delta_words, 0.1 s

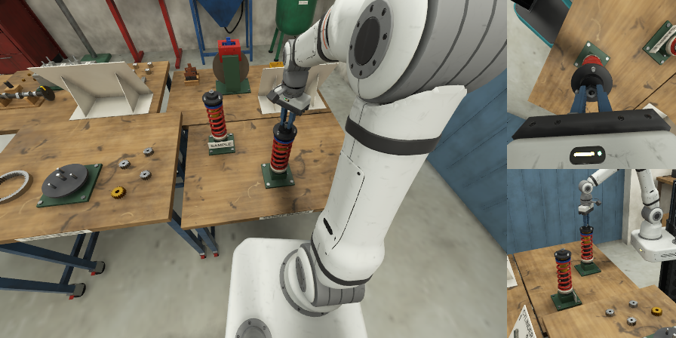R 116 455 520, 0 100 0, -74 0 67, 18. Camera 784, 0 82 58, 100 0 0

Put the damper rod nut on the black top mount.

R left 1 near 1 cw 28 close 18
